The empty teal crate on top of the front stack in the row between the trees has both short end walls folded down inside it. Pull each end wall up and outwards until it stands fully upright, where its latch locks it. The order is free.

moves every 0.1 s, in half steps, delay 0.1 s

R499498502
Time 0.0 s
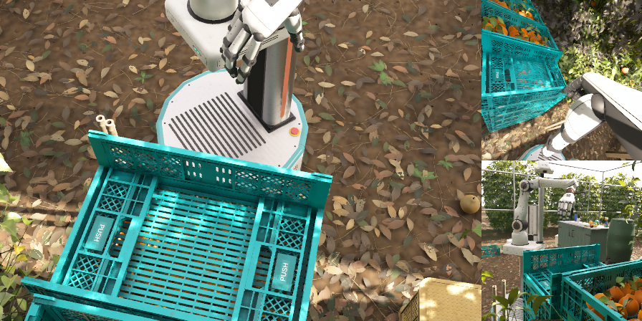C558 R517735467500600501416500446136t521485675i530648677m506649678r482650673l460647646e488675577

Rt510505502i500505498m500501500
Rt552537501i502521490m500513498r500506498l500501499
R497500501t581580481i505540476m500532493r498517494l496506496
Rt570615452i507548466m500548483r495541479l491514490
Rt513621434i506534473m501550472r494541477l485526478
Rt474586448m501534475r495533475l487523479
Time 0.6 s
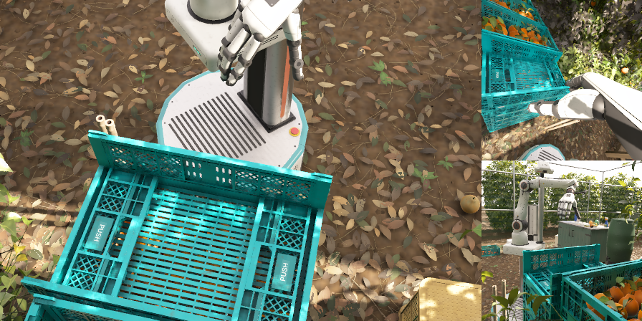C558 R517735467500600501416500446101t606561657i534684658m505683671r480671665l457650644e488675577

Rt472539478i501506494m501513488r498513489l492514486
Rt487509497i499502498m500499501
Rt497488510i490468524m499467522r500483513l499498501
Rt489468517i486418540m499392522r503425529l503467519
Rt475449514i489385529m502359471r508371495l515411511
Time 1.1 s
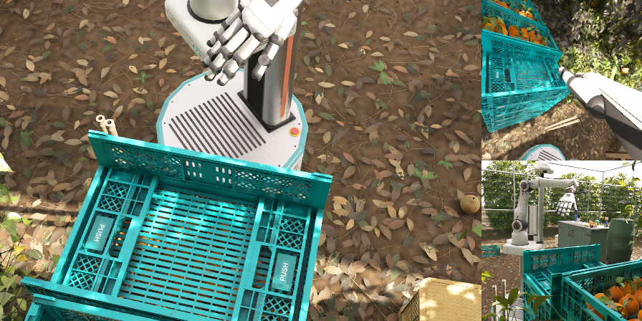C558 R517735467500600501416500446036t583642612i534693650m506705656r476698647l445669628e488675577

Rt458439498i497411509m503396438r510381439l522394467
Rt461450489i501455497m503459445r507436426l517428438
Rt475473492i501487497l511476453
Rt490490496i500497499m500499495r500500489l504498484
Rt498497499i500494498m500499497r500501496l501500494
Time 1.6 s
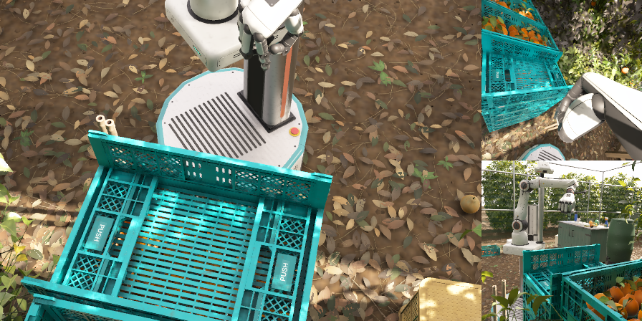C558 R517735467500600501416500446000t535566617i524576679m508563613r486556598l468555591e488675577

R493500492499502497500t498498498i501495499m501499493l500501495
R486500478501504494500t498498498r500500498
R473506450501506487500i500499500
R460516421502508481500t498499499m500500499
R452530405501512478500
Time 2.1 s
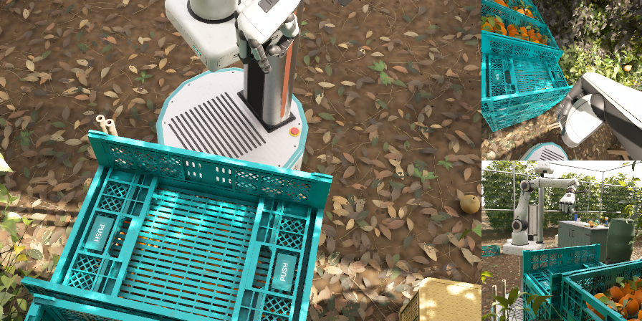C558 R514736461505600501414505448000t531563614i525569677m509562606r486557594l468555585e489676573

R450540399500512476500t499500500
R454550401500512476500
R457560404499514478500
R461572409499514479500
R465578415497512479500
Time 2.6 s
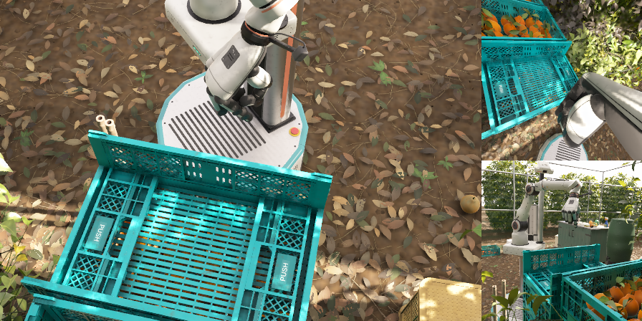C558 R504748435526597503412525459000t530562614i525566676m509562606r486557594l468555585e489683552

R469584421498512477500
R472588427499512479500
R477594432499512479500
R480600435499512479500
R483604443499512479500
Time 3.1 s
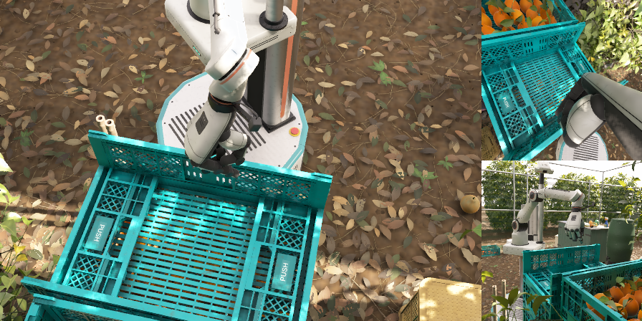C558 R497772413544590501415542469000t530562614i525566676m509562606r486557594l469555585e485697531

R488608450499512479500
R495612460499512479500
R499616469499512479500
R504606478497510483500
R507588486498506490500
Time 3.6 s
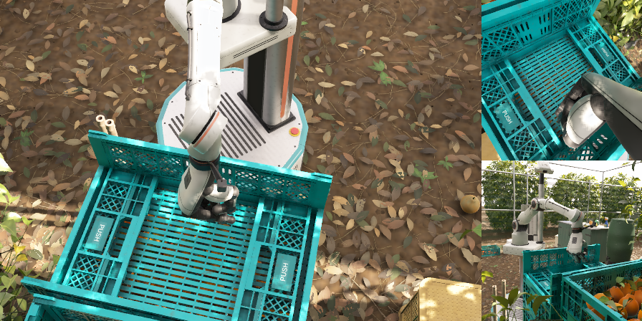C558 R495801400561580497422559478000t530562614i525566676m509562606r486557594l469555585e480714516

R507564494
R507542499
R505518503497502501500
R503504504
R501498503
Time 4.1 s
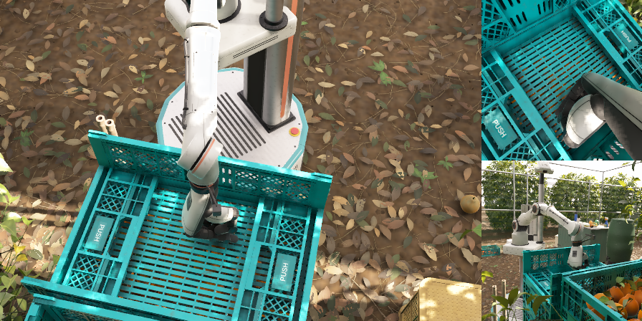C558 R496818397564577495424562480000t530562614i525566676m509562606r486557594l469555585e479721512

hold
hold
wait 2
R500496504
R500494504
hold
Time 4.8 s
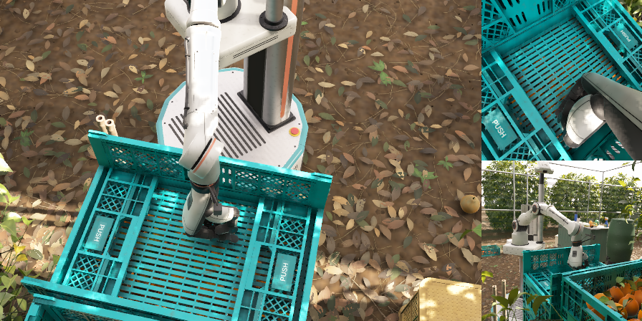C558 R497817397564577494424562480000t530562614i525566676m509562606r486557594l469555585e480720513

hold
hold
R501502503
R501506503
R501508503
R501508503
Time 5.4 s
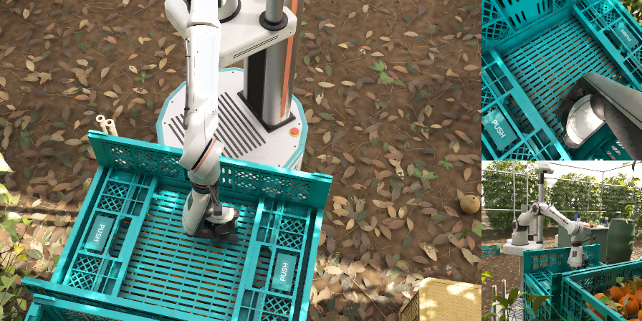C558 R497818397564577495424562480000t530562614i525566676m509562606r486557594l469555585e480721512

R499510502
R498510504
R500508504
R501496503
hold
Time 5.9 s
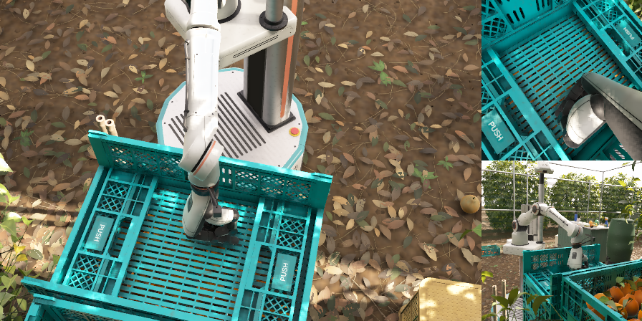C558 R496820397564577494424562480000t530562614i525564676m509562606r486557594l469555585e480721512

Ri499505502
Ri499504501
hold
Ri500501501
R513498501
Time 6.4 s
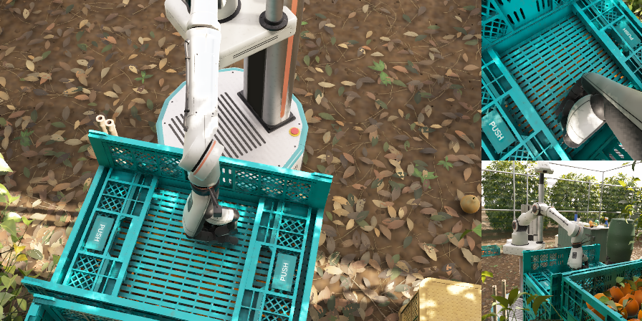C558 R496820397564577494424562480000t530562614i525567676m509562606r486557594l469555585e480721512

R537498496i500500501
R555496491i499503501
R558494490i499504501
R545478493499500497500
R526450497496498494500
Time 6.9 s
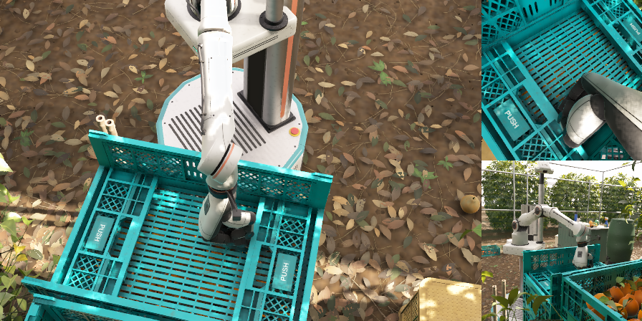C558 R507819395564577495424562480000t530562614i524569677m509562606r486557594l469555585e484724511

R521422499494496490500i500501500
R525406499493494488500
R537410496491494487500
R553416492490492484500
R562428490491492482500
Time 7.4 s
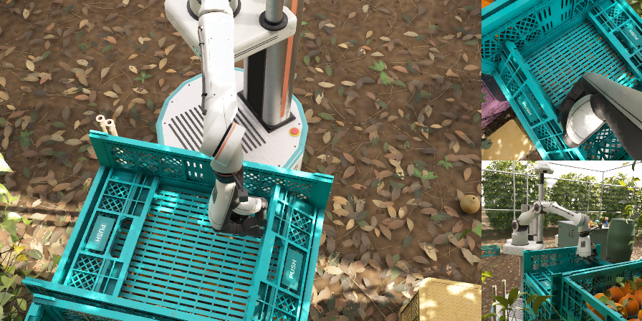C558 R516799393571570492431567473000t530562614i524569677m509562606r486557594l469555585e485718514

R570442487490494484500i499503501
R572456488490496484500
R568470488491496487500i500502501
R556482489494498490500i500498499
R548490492
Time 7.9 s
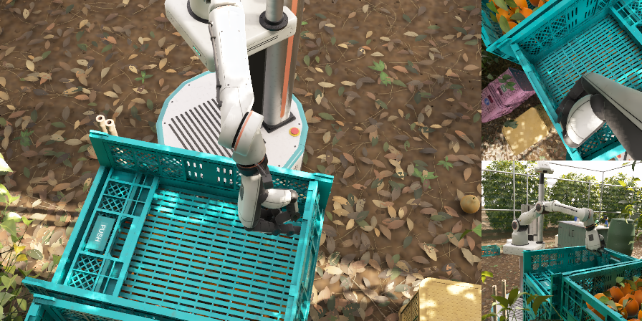C558 R535786389580560491442573464000t530562614i524572678m509562606r486557594l469555585e489718514

R536494495497500496500i500498499
Ri501494498
Ri501495499
hold
Ri501493498
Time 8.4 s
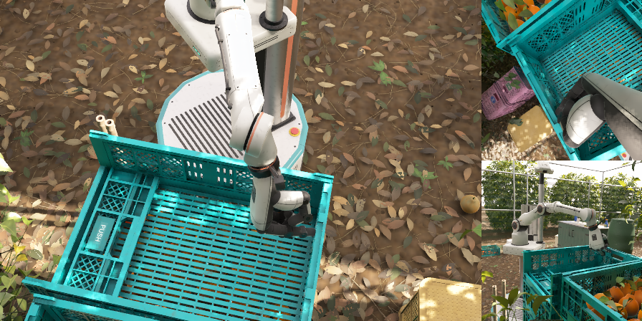C558 R540786387581558490443573463000t530562614i524570678m509562606r486557594l469555585e491721513

R498496508500498500500i501496499
R488496516499494502500
R471496528498484508500i500498499
R448498540495470520500i500501500
R434498546494456526500
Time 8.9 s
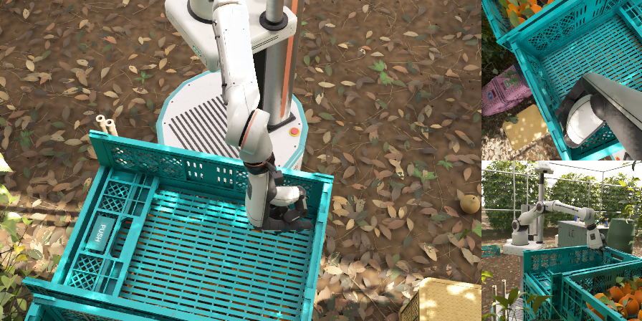C558 R536786392579562497443570457000t530562614i525565676m509562606r486557594l469555585e490718515

R432500545495450529500
R432506541495448529500i499501501
R434508537494446526500
R436512534495444524500i500499500
R438514528495444524500i500500501
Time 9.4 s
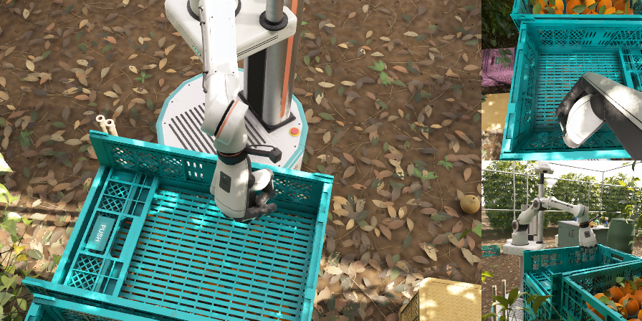C558 R517788404555579525456554428000t530562614i524568677m509562606r486557594l469555585e485712518

R440514525496442522500
R442514524497444521500i500501500
R444518520498444519500i500497499
R445520518498442519500
R448522516499442517500
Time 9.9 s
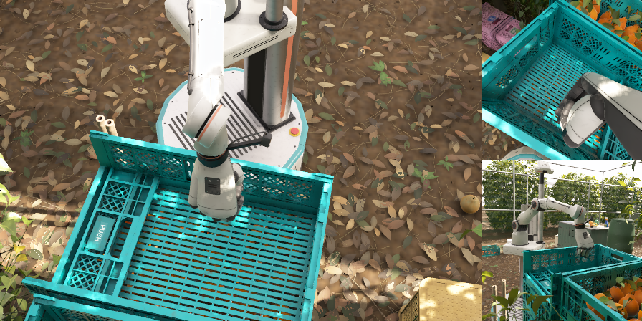C558 R498793410519588543491545411000t530562614i525566676m509562606r486557594l469555585e481713517

R451520515498444514500
R450520512498442514500
R452522508499442515500
R455524507500442513500
R456526508500442513500
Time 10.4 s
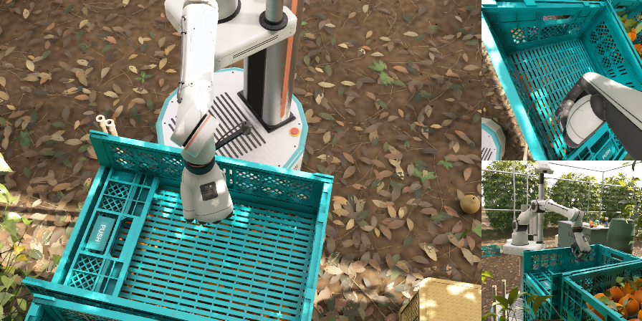C558 R483800413482589542533545417000t530562614i525565675m509562606r486557594l469555585e479716515

R455524506500442513500
R458526505503442512500
R457526502503440512500
R460526501504442511500
R462526502504442511500
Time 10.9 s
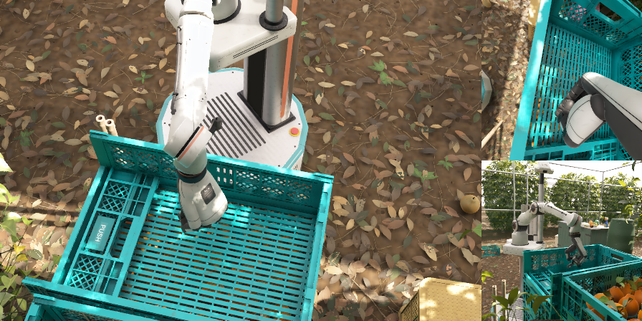C558 R469807412453585524567552447000t530562614i525565675m509562606r486557594l469555585e477720513

R462526500504442511500
R461524497506442511500
R461526497506442511500
R464526496506446510500
R469520496505454509500
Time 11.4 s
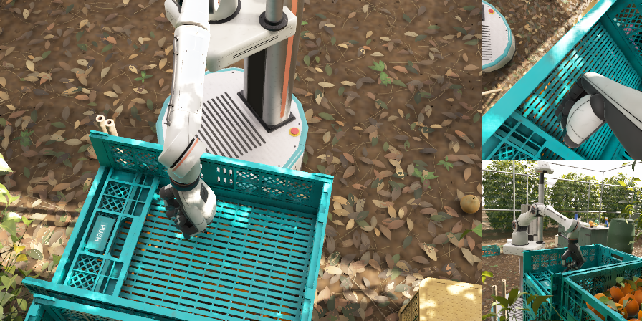C558 R458815410439579497579561492000t530562614i525565675m509562606r486557594l469555585e475723511

R474516494504468506500
R478514494503484504500
R485510495
R494504499500500500500
R499498502
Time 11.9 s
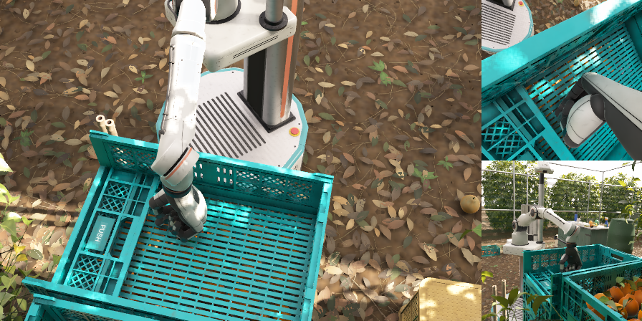C558 R452819407438577487577564509000t530562614i525565675m509562606r486557594l469555585e474728509

hold
hold
R476500509
R451502515
R442498515
R452490513
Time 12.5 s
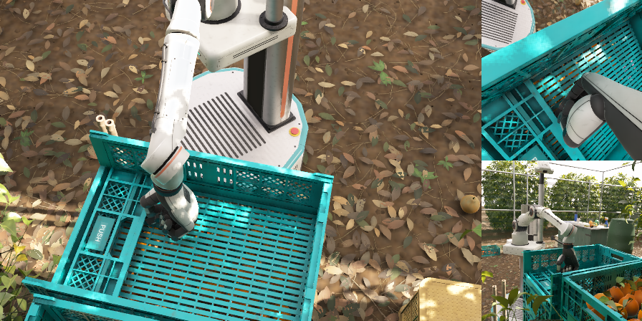C558 R445820409438577487577564509000t530562614i525566676m509562606r486557594l469555585e471727510

R469462510496502503500i500500501
R481430509494504504500i500500501
R480408510489504506500
R468408512486506507500
R455412516486506507500
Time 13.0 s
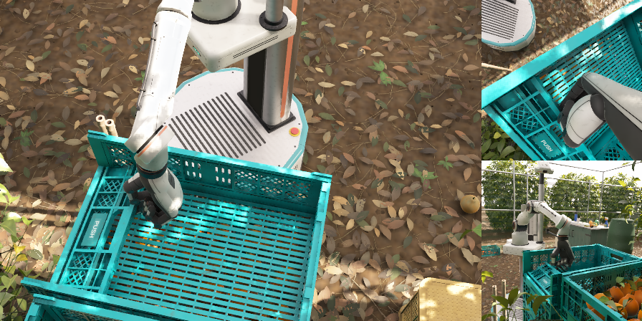C558 R436805410435574483575567503000t530562614i524571678m509562606r486557594l469555585e469718515

R443422517485506508500
R433436519487506509500
R428448521488506507500i500496499
R431464520489504506500i501495499
R436476519490504506500i501495498
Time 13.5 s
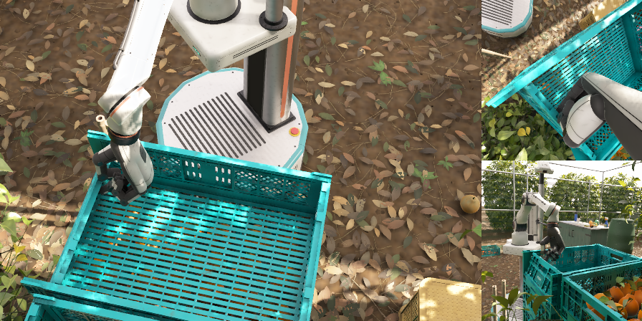C558 R419787414429567477570571490000t530562614i524572678m509562606r486557594l469555585e465703526

R446486517494502504500i501493498
R459492512496500503500i501494498
R476496509i501494498
Ri501495498
Ri501495498
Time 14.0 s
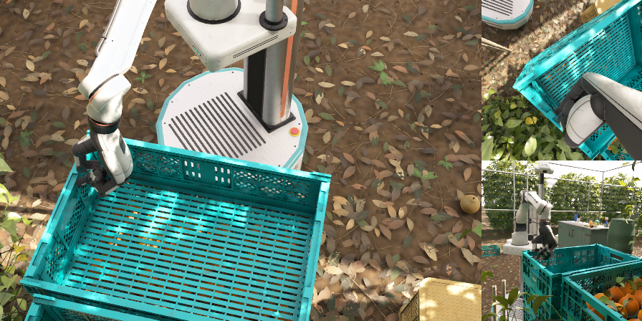C558 R409785417427564475568572486000t530562614i524569677m509562606r486557594l469555585e461700530

R496498505i501494497
R498498504i501496498
R511496501i500497498
R527490499i500498499
R555474497i501491497
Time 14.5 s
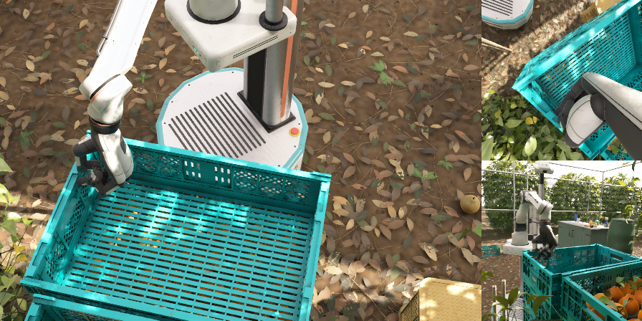C558 R410784417427564475568572486000t530562614i525567675m509562606r486557594l469555585e462700530

R576458498i500499500
R584440504i500502501
R576428512
R567422516
R561418520
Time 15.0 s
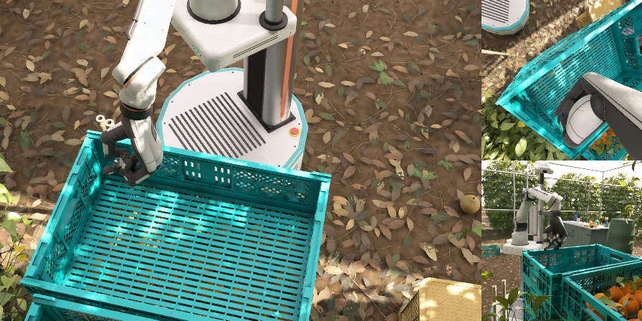C558 R429770417427564475568572486000t530562614i525567676m509562606r486557594l469555585e469695534

R552420520
R544426519
R531446514
R517466510
R506486507
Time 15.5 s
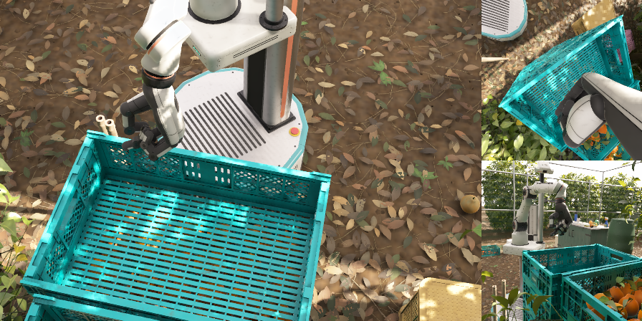C558 R441752421427564475568572486000t530562614i525567676m509562606r486557594l469555585e474690540

R502494505
R499498502500502500500
R499498502
hold
hold
hold
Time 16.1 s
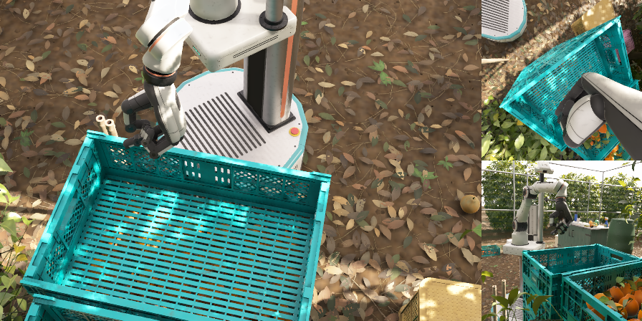C558 R441751421427564476568572486000t530562614i525567676m509562606r486557594l469555585e475690540

Rt500501503i499505502m500500501
Rt499498525i498524506m499501516r500499507l500499501
Rt496474554i500544506m498515544r499503537l501496520
Rt493441557i502567499m497555565r497540571l498514554
Rt494428534i505551497m498582552r496579568l492561565
Rt497452508i503527496m499569524r498579538l491592537
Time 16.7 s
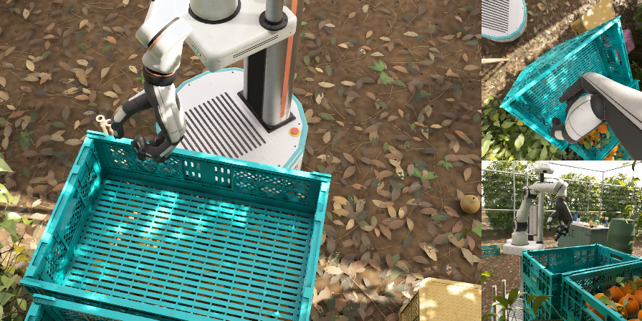C558 R441751421427564476568572486067t524523675i525627682m506595667r483576654l468557627e475690540

Rt499477498i504513497m500533504r500553507l495569507
Rt499491498m500511499r500523498l499535491
Rl500511495
Rr500504499
Rm500501500l500502499
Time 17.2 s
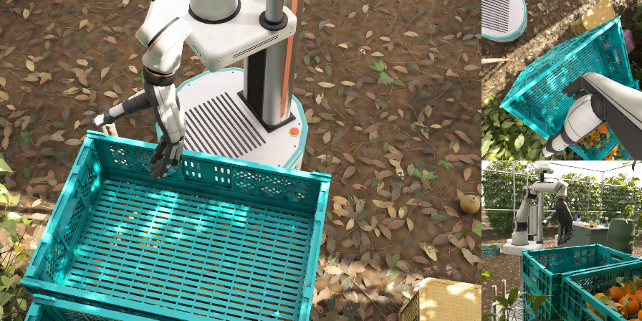C558 R441751421427564476568572486136t522485675i530647678m506649678r482649673l460646646e475690540

hold
hold
hold
hold
hold
